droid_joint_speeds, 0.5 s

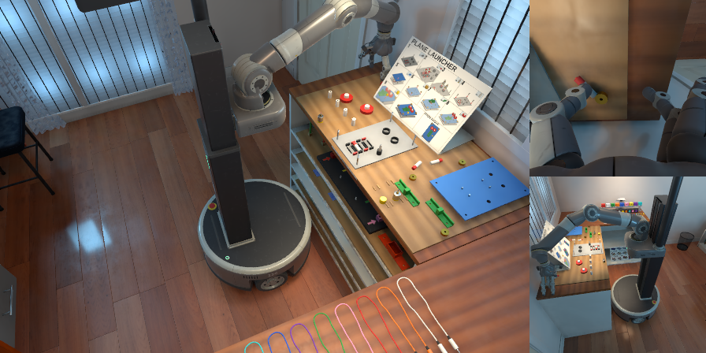R joints -9 64 22 58 -44 72 -78, 739 236 844, 0 -2 -100, 3 100 -1, 89, tips 0 -58 176, 30 123 158, 0 55 178, -30 125 157. Torso joints 759. Base. Camera -220 -1150 1955, 16 63 -76, 95 -31 -5

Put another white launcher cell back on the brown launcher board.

[0.22, -0.08, 0.14, 0.20, -0.12, -0.08, -0.93, 0.71, 0.000, 0.038, -0.036, 0.000, 0.000, 0.000, 0.000, -0.040, -0.035, 0.000, 0.000, 0.000, 0.000, 0.000, 0.000, 0.000]
